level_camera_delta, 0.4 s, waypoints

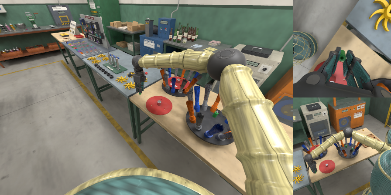R -55 527 689, 0 100 0, 44 0 90, 18. Base. Camera 627, 0 67 75, 100 0 0

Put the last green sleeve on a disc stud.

R602415430500513500482 B500500500
